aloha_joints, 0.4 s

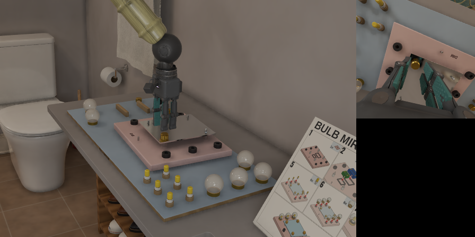R joints 137 -12 -29 110 44 -43 139, 684 -377 119, 0 0 -100, 16 99 0, 34. Torso joints 568. Camera -125 -1363 652, 61 70 -38, 76 -65 4
[2.385, -0.215, -0.507, 1.920, 0.760, -0.745, 2.431, 0.31, 0.568]

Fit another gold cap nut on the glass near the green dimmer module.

[2.497, -0.080, -0.380, 1.916, 0.454, -0.690, 1.839, 0.31, 0.568]
